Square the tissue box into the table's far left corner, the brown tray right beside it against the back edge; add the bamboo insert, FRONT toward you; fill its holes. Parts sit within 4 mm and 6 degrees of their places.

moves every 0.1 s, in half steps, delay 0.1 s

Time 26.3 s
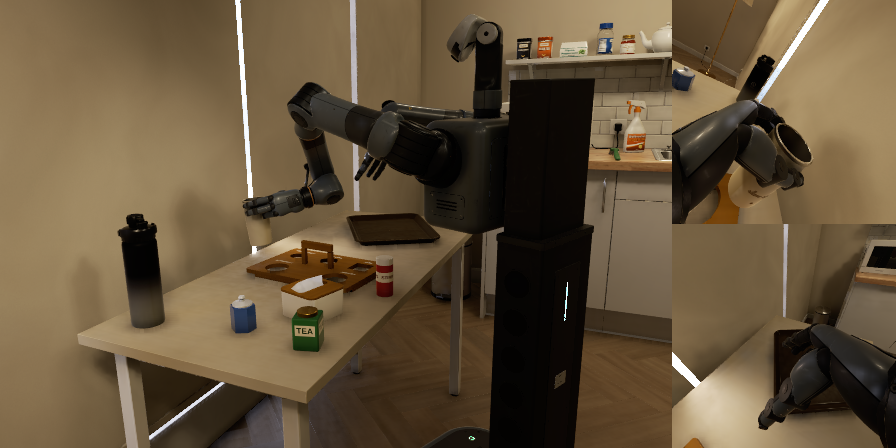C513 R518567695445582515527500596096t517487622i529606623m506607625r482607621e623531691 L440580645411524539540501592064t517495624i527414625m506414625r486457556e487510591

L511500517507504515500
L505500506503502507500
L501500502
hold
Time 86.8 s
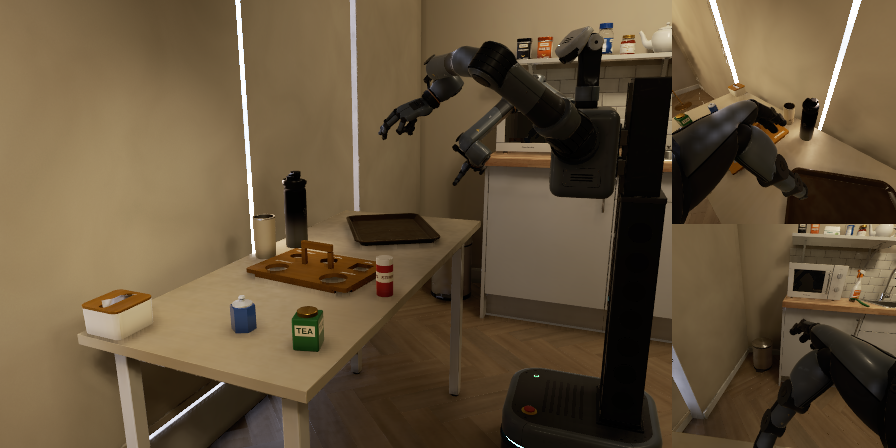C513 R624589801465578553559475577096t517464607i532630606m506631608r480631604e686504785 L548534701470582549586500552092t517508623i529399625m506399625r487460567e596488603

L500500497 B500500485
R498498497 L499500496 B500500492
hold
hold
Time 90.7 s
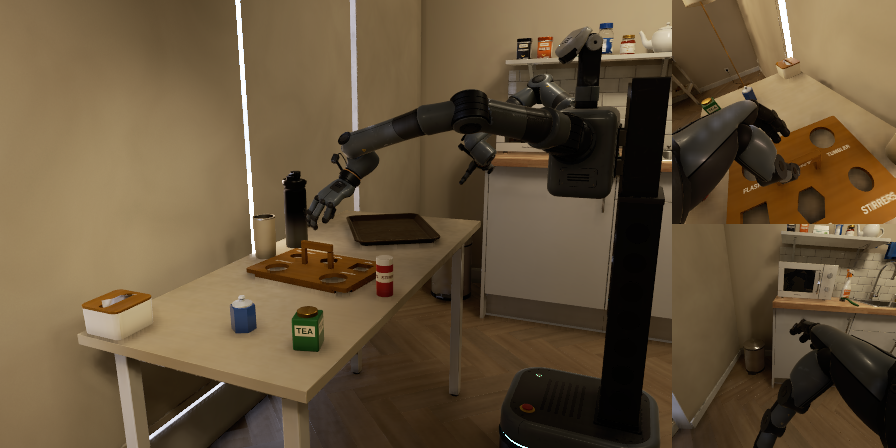C513 R631588804468578554563474573096t517464607i532630606m506631608r480631604e692504786 L485591635467592521554500584044t517484624i526423625m506423625r487460567e583515598

L498526501
L497540502t500495500i500505500m500505500
L494548505t500496500i500505500m500505500
L492554506500498500500t500496500i500505500m500505500e487522528
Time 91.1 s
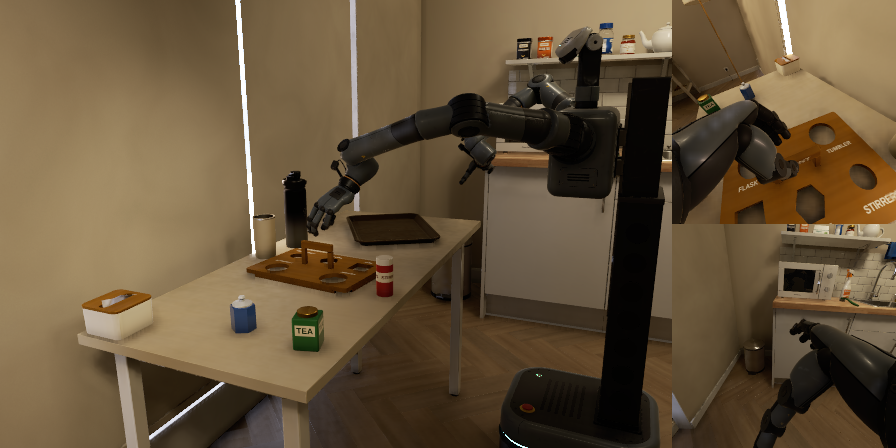C513 R631588804468578554563474573096t517464607i532630606m506631608r480631604e692504786 L485598635467592521554500584034t517479624i526428625m506428625r487460567e582518600

L491550505t500496500i500505500m500505500
L491540505t500496500i499505500m500505500
L495530504t500496500i499505500m500505500
L498516501t500496500i499505500m500505500
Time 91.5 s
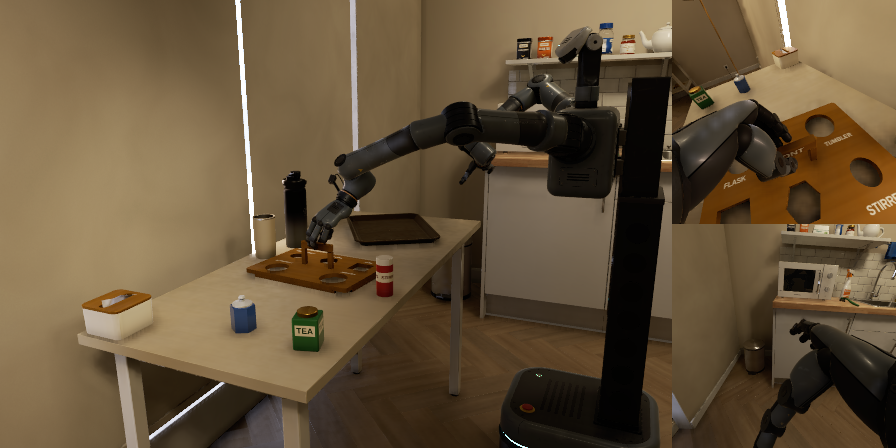C513 R631589804468578554563474573096t517464607i532630606m506631608r480631604e692504786 L483608636467592521553500585023t517474624i525435625m506435625r487460567e580523605

L500504500t500496500i499506500m500505500
Lt500495500i499506500m500499500
Lt500495500i500501500
Lt500495500i500500499
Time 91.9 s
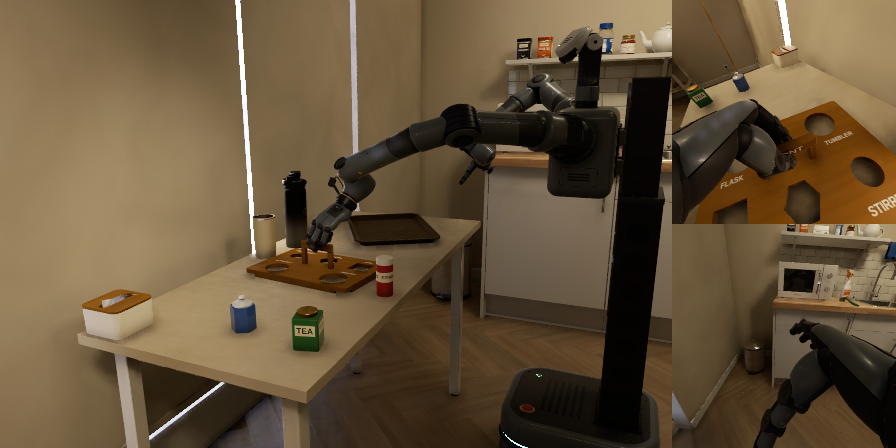C513 R631588804468578554563474573096t517464607i532630606m506631608r480631604e692504786 L483609636467592521553500585014t517469624i525439626m506437625r487460567e579524606

R501500502 L501500504t500495500
Lt500495500
Lt500499500m500501500
Lt501491497i499507498m500505498r500500499
Lt502482493i499512496m500510496r500500497
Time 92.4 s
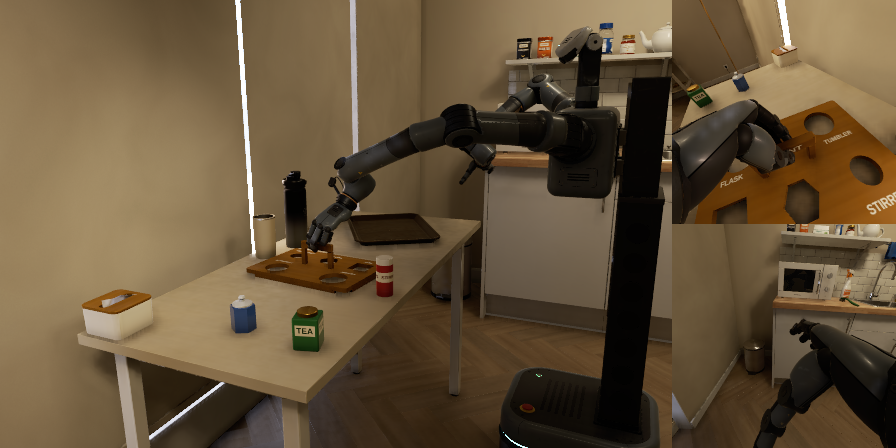C513 R631588804468578554563474574096t517464607i532630606m506631608r480631604e692504786 L483609636467592521553500585011t517464624i525437625m506436625r487460567e579524606

L500496500t503475489i499516494m500513494
L500484500t503477490i499515495m500512495r500500497
R500500500 L502468499t503477490i499515495r500500497
L507440502498498501500r500500497
L517418505t504476490r500500497
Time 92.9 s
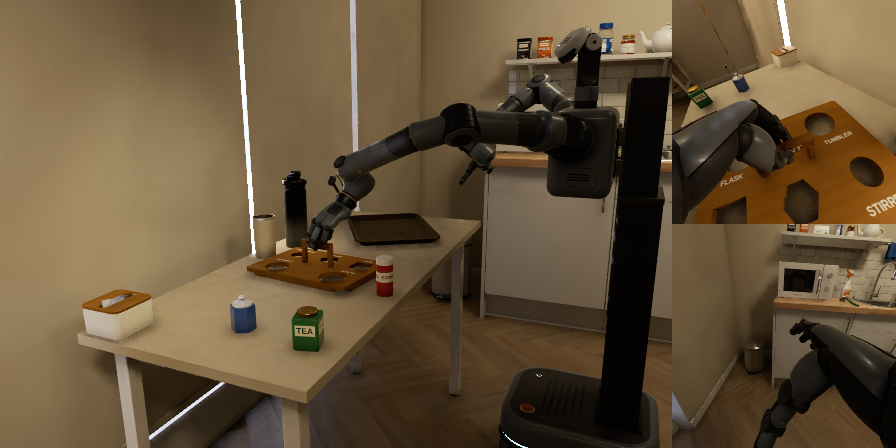C513 R630589804468578554563474573096t517464607i532630606m506631608r480631604e692504786 L483607637467592521553500585008t516463623i525438625m506438624r487460563e580523606

L535398515501496502500
L554388523r500499497
L570392533500494500500
L584410538499492498500
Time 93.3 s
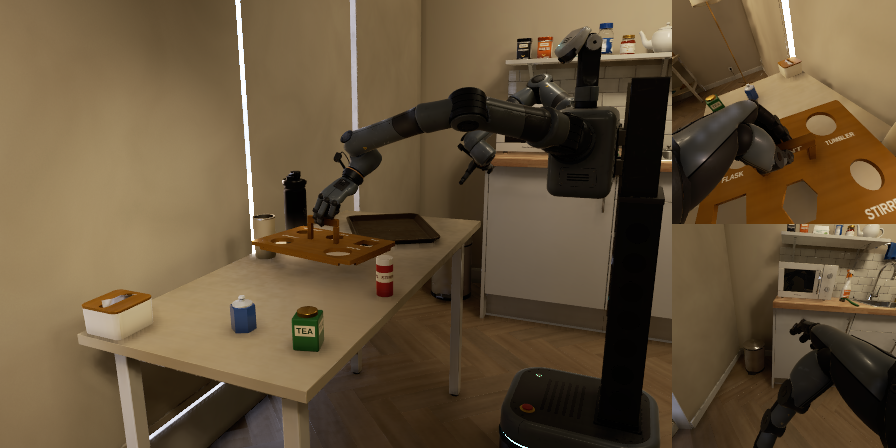C513 R630589804468578554563474573096t517464607i532630606m506631608r480631604e692504786 L489588640466592520551500586008t516463623i525439625m506437625r487459559e584512599

L597458545499492498500r500499498
L604510550499492498500e507480505
L597554545499492498500
L581576538500492500500
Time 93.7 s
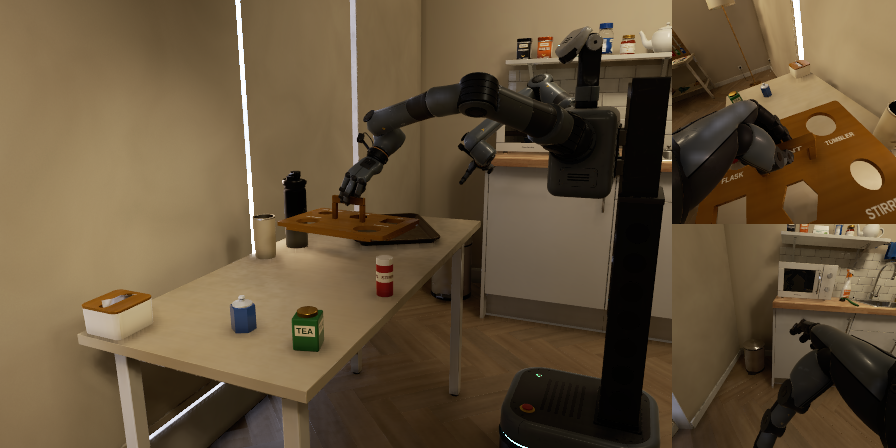C513 R631588804468578554563474573096t517464607i532630606m506631608r480631604e692504786 L509579649465592518546500589008t516463623i525439625m506438624r487458557e588505597

L557584523
L531574513502498499500
L515554506500498497500t506476490r500499500
L506534501
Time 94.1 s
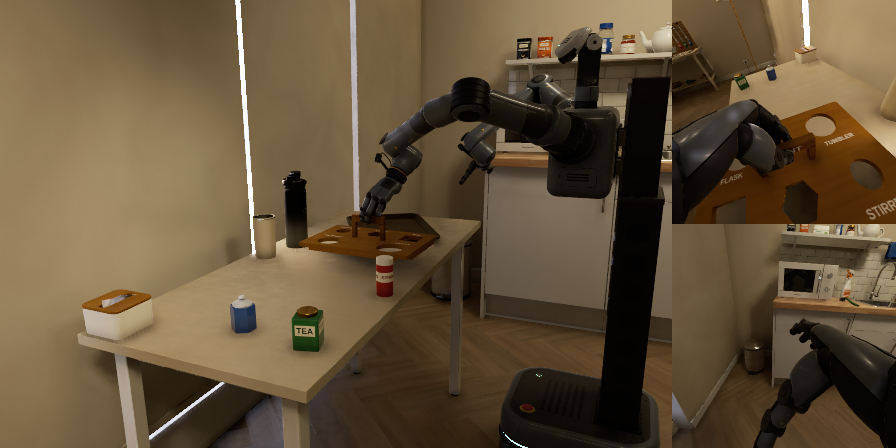C513 R631589804468578554563474573096t517464607i532630606m506631608r480631604e692504786 L521596655464592517543500590008t516463623i525439625m506438624r486458556e584509602

L503514500500500500500
hold
hold
hold
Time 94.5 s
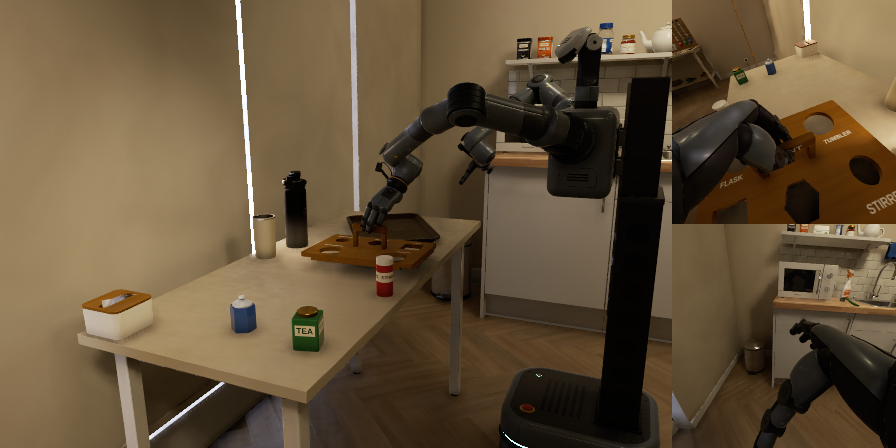C513 R630589804468578554563474573096t517464607i532630606m506631608r480631604e692504786 L522601655465592516542500591008t517463623i525439625m506438624r486457556e583511604

hold
L502508499
L502520499500502500500
L502526499500504500500
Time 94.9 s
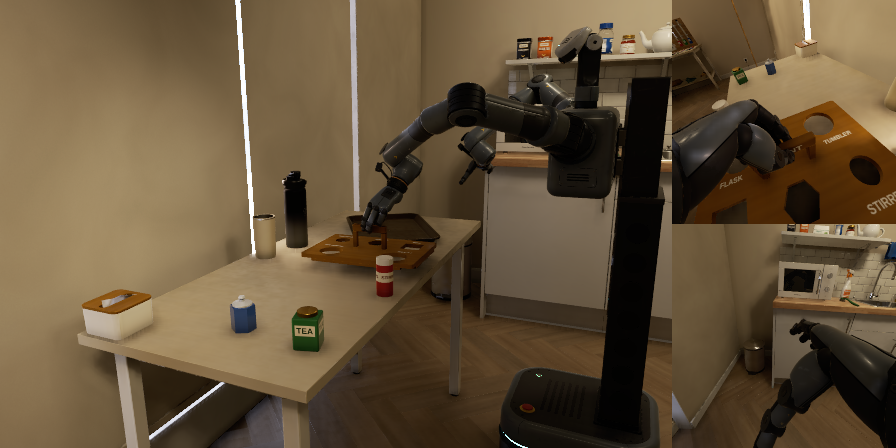C513 R631589804468578554563474573096t517464607i532630606m506631608r480631604e692504786 L522602655465592517542500591008t517463623i525439625m506438624r486457556e583511604

L502522499
L503516500
L503510500
L503504500
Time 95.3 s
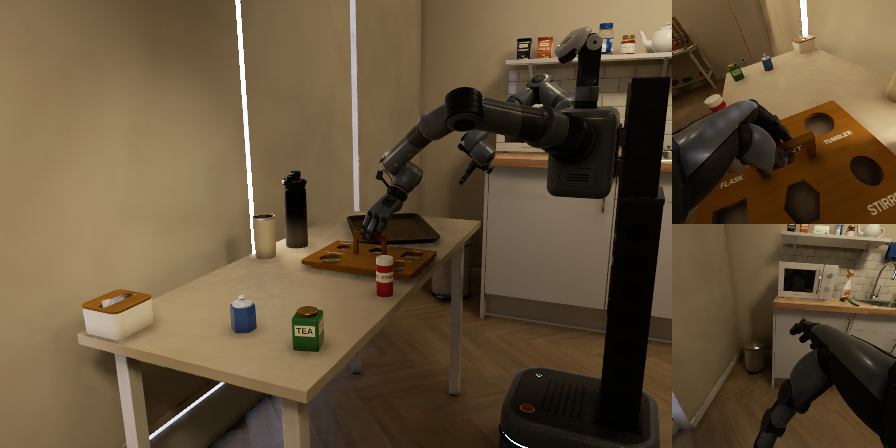C513 R630589804468578554563474573096t517464607i532630606m506631608r480631604e692504786 L522608655465592517544500590008t517463623i525439625m506438624r486457556e581514605

hold
hold
Rt500499500i500499501 L502496499
Rt500504504i499494506m500497503r501491505
Rt500511509i499489510m500489509r504457511
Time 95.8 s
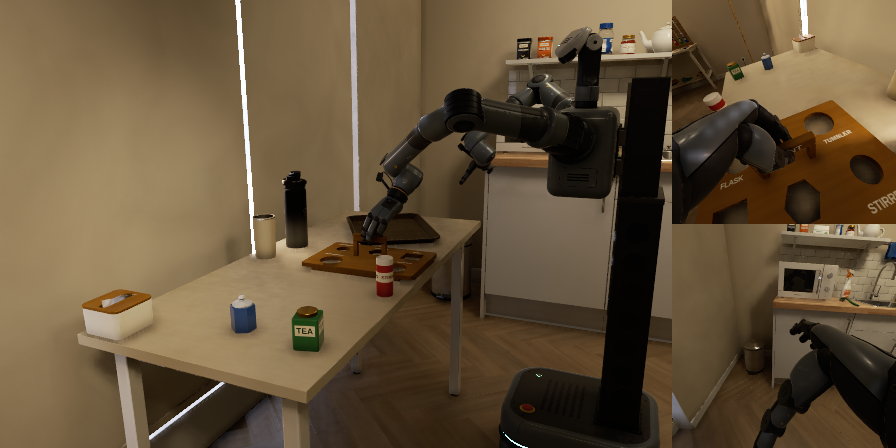C513 R631589804468578554563474573096t517464607i532629607m506631608r480631604e692504786 L522609655465592517544500590008t517463623i525439625m506438624r486457556e581515606

Rt500519513i498481514m500481514r507421489
Rt500517510i498483511m500481513r506426465
Rt500513506i499488507m500486508r503458458
hold
